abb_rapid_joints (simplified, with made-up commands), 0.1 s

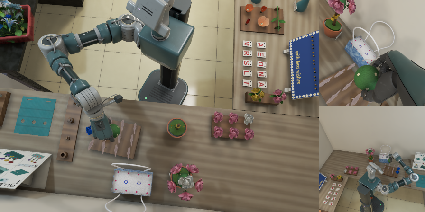R joints 102 38 -80 107 88 -72 29, 515 6 323, -1 0 -100, 73 69 -1, 38, tips 15 11 124, 15 83 125, 6 44 70, -10 41 63, -21 39 57. Torso joints 693. Base. Camera 495 241 1238, -19 -11 -97, -49 87 0
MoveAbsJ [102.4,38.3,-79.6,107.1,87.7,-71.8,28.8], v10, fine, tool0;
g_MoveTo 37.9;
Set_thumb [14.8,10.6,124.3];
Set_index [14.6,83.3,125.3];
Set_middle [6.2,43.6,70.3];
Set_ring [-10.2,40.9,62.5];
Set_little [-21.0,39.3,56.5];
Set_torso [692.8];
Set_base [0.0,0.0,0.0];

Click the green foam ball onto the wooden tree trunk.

MoveAbsJ [103.4,32.2,-78.9,109.1,86.9,-72.5,34.4], v400, fine, tool0;
g_MoveTo 34.9;
Set_thumb [14.8,12.8,124.3];
Set_index [15.1,81.0,125.3];
Set_middle [6.2,43.1,70.8];
Set_ring [-10.5,41.2,62.3];
Set_little [-21.3,39.3,56.8];
